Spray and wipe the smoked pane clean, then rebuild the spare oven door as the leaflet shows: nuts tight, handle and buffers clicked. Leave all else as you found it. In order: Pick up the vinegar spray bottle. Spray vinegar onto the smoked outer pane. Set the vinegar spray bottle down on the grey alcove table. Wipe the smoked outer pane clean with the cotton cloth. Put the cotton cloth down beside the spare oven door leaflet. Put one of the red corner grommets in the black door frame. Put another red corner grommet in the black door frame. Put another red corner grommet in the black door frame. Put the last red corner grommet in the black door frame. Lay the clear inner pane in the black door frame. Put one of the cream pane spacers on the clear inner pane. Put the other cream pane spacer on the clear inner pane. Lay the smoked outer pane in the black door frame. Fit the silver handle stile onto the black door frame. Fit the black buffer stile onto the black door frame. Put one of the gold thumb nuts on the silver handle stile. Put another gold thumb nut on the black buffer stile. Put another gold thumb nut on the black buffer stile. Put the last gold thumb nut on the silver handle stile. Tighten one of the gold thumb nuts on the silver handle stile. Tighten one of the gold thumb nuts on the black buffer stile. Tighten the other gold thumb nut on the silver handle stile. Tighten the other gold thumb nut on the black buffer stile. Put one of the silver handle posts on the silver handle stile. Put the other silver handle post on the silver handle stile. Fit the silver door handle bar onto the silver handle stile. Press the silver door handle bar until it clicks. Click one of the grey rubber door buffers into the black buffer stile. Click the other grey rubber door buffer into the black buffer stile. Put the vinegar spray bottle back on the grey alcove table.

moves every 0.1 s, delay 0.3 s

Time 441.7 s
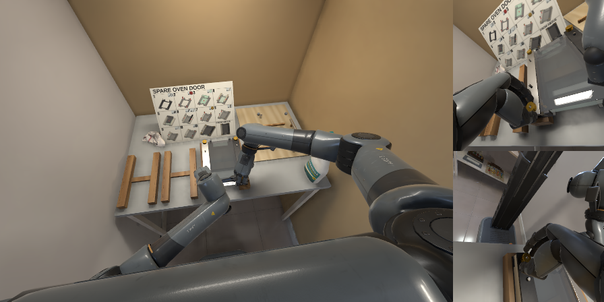C555 R519673340500600499456499410022t517528624i525567624m506566625r487540566e579580310 L479672334501600501548500412021t517472624i525435625m506435625r487460566e434617242

Rt500509498i500496499m500496498r500500499 Lt501489497i499507498m500504498r500499499
Rt501516494i499493497m500493496r500500497 Lt501482494i499511496m500508496r500500497
Rt501514495i500494498m500494497 Lt502480493i499512495m500510495
Rt502514495i499493498m500493497r500500497 L500500499500501500500t502480493i499513495m500510495r500500497
R499499499501508500500t502514496r500500497 L499500499500508500500i499512496m500510496r500500497
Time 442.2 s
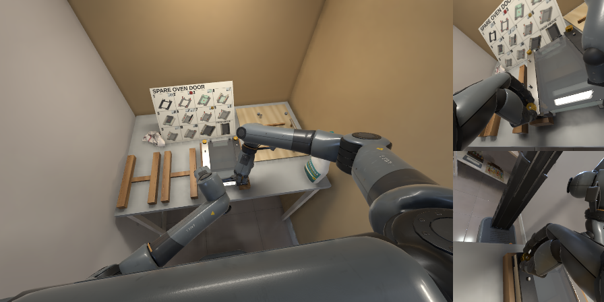C555 R519673340500600499456500410015t517531624i525564625m506562625r487540566e579580310 L479672335501600501548500412015t517470624i525438626m506439625r487460566e433617242

R500499499501519500500 L499499499500519500500r500500497
R500500499500533500500r500500497e526498487 L499499499500533500500r500500497
R500500499500546500500 L499500500500546500500
R500500499500552500500t502516495i499492498r500501497 L499500500500553500500r500499497e443474519
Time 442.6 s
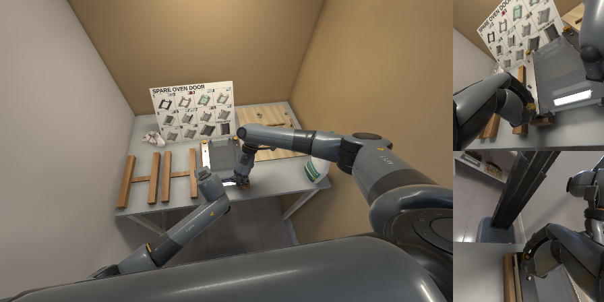C555 R519673339501600500448500414013t517532623i525563624m506561624r487541562e582580308 L479672334501600500540500408013t517468623i525439625m506439625r487460562e429616241

R501500499501552500500t502518495i499491498m500492497 L498500500500553499500
R501500499501548501500t503520493i499490497m500491496r500501498 L499500500500549499500
R500501499500542501500r500501498e523505472 L499499500500542499500r500499499e465458543
R500501499500539501500 L499500500499538499500
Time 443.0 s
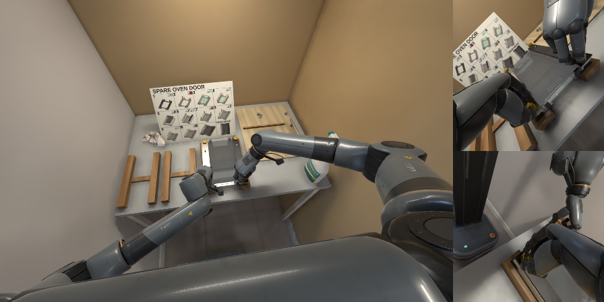C555 R519673340501600499406501467013t517532623i525563624m506561624r487541559e598578299 L479672335500600501472500404013t517468623i525439625m506439625r487459558e407606249

R499500499501535501500r500501499 L499500501499535500500
R498500499501531501500 L499500501500532500500
R498500499501530500500 L498500501500530500500
R498500499501530500500 L497500501499529500500e511465539
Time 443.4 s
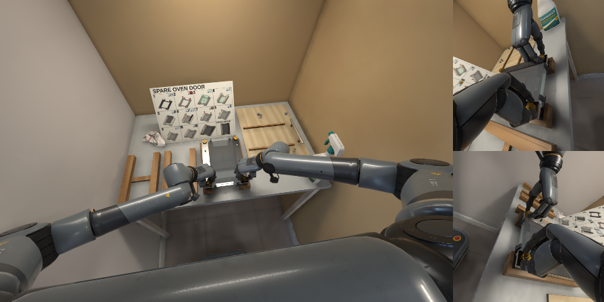C555 R519673339500600499404501529012t517533623i525563625m506560624r486542556e606583285 L479672334501600500421501439013t517469623i525440625m506439625r487458557e396588269

R498500499500531500500 L497500502499530501500
R499500499500532500500 L498500502500532500500e517500515
R498500500501533500500 L499500502500534500500e518514506
R498500500501540499500 L499500502499540500500
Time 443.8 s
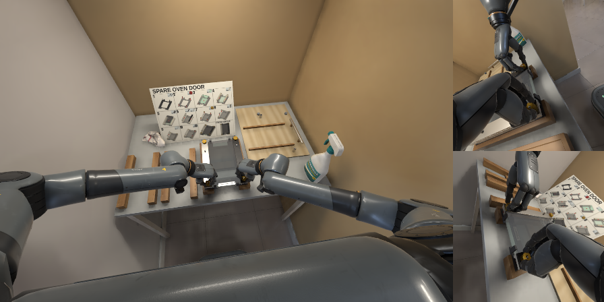C555 R519673339499600499427500569012t517533623i525563625m506560624r486543556e601598267 L479673334500600500402500480013t517468623i525439625m506439625r487458557e399574285

R499500500500548499500 L499500502499548500500
R499500501500545500500 L499500502499545500500
R499500501500535499500 L500500502500535500500
R499500501500521499500 L500499502500521500500
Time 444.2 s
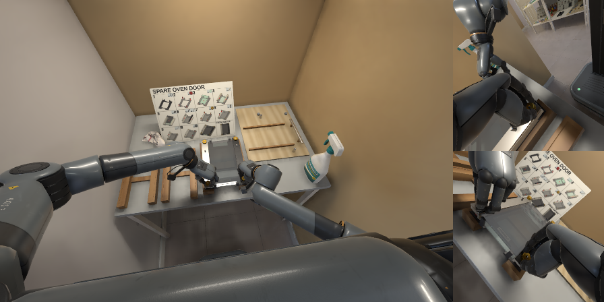C555 R519673340499600500476500597012t517533623i525563625m506560624r486543556e583613250 L479673335500600500407500536013t518468623i525439625m506439625r487458557e411579290

Rm500493497 L500499501500509501500
Lt500481494r500499499
hold
hold
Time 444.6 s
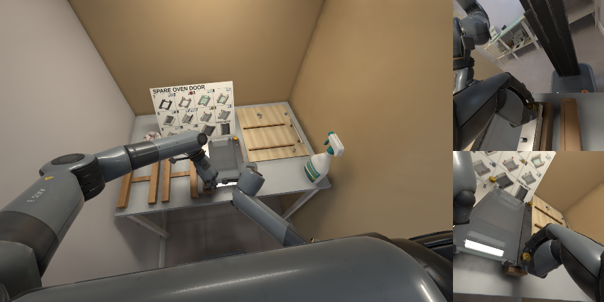C555 R519673340499600500519500598012t517532623i525563625m506560624r486543556e571617245 L479673335501600500431501572013t518468623i525440625m506439625r487458557e420580294

hold
Rt502513496i499493498m500495498 Lt501487496i499507498m500507497
Rt500503500i500498500m500499500 Lt500497499i500502499m500502499
Rt500499500i500501500m500501500 Lt500501500i500499500m500499500
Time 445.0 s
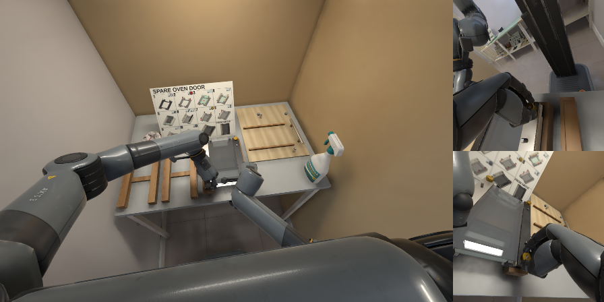C555 R519673340499600500519500598013t517532623i525563625m506560624r486543556e571617245 L479673335500600500432500573014t517469623i525439625m506439625r486457556e420580294

Rt500499500i500502500m500502500 Lt500501500i500499500m500499500
Rt500499500i500502500m500502500 L500500501t500502500i500499500m500498500
Rt500499500i500503500m500503500 Lt500502500i500498500m500498500
R500500500t500498500i500502500m500503500 Lt500504500i500497500m500496500
Rt501498499i500501500 Lt500502500i500497500
Li500498499
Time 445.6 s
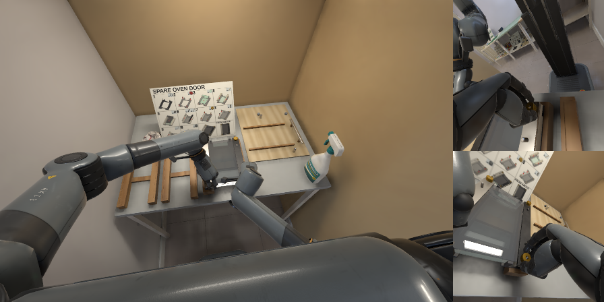C555 R519673340499600500519500598018t517529624i525566625m506563624r486543556e571617246 L479673335500600500432500573019t517471624i525436625m506436625r486457556e420580294

Rt500499500m500501500r500499504 Li500498500r500501503
R500500500500497500500m500501500r500499505 L500500500500496500500i500499499m500500499r500501505
R500500500500486500500m500501500r500500506 L500500499500486500500r500501505e487498496
R500500499500473500500m500501500r500499505 L499500499500474500500r500501505
R500500499500460500500r500499504e549482519 L500500499500460500500r500501505
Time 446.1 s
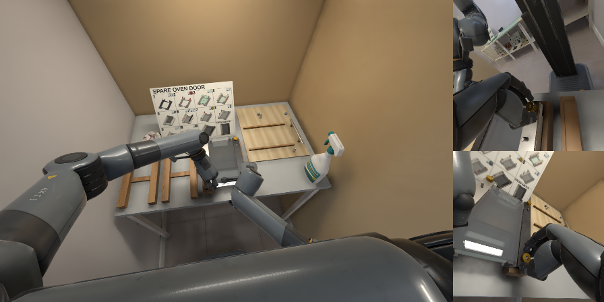C555 R519673340499600500519500598022t517527623i525567625m506565624r487542558e572616245 L479673335500600500431500572024t517473623i525433625m506433625r487458558e419580294

R500500499500453501500 L500500499500452500500i500501500r500501505
R501500499499456501500 L500500499501456499500e467491482
R501500500499462501500 L500500500501462499500
R500500501499465501500 L500500499500465499500e480502481
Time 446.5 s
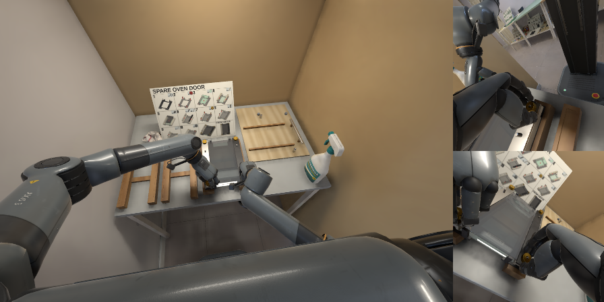C555 R519673340500600500472500596023t517527624i525567625m506566624r487541564e590609254 L479672335499600500406499533024t517473624i525433624m506433624r487459564e406578288

R500500500499466500500 L501500499500467499500e484519470
R501499500500467500500r500499501 L502500498501467499500
R501499500499467501500 L502500498501467499500
R501500500499466501500 L501500499501466500500
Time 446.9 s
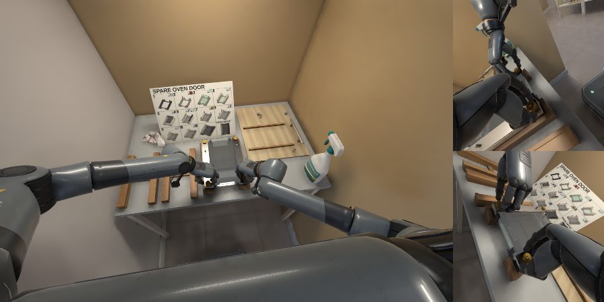C555 R518673339500600500424500565023t517527624i525567625m506566624r487541565e603594272 L478672335500600499403500476024t517473624i525434624m506433624r487459567e397579279

R502500502499465500500r500500501 L500500500501465500500
R502500502499464499500e485481533 L500500501501463500500
R501499500499459499500 L500500501501458501500
R499499499498452500500m500501501 L500500500501452501500
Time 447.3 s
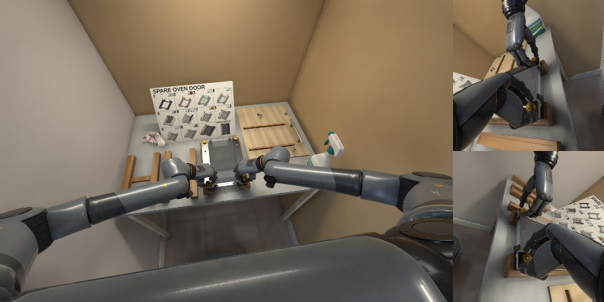C555 R519673339500600500402500519023t517527624i525567625m506566624r487540566e603577293 L479672334501600499427500432024t517473624i525434624m506433624r487459567e399596260

R498499500498448501500 L500501500501447501500
R499500500499447500500 L500501501501446501500e561526478
R499500500499454500500 L500500500500453502500
R499499501499465499500i500499500 L500500500500465502500e531506506
